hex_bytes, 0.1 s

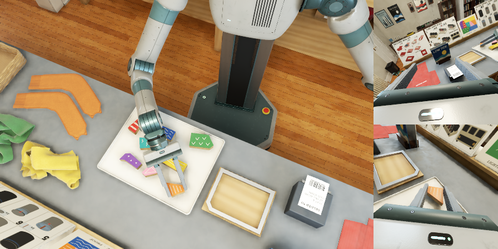R -83 1068 257, 32 57 -76, -92 0 -38, 50. L 551 774 314, -57 33 -75, -74 19 65, 128. Base. Camera 1115, -4 90 43, 100 4 0

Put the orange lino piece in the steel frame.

81C8027F1800800800AC3800800800800800800000800800800
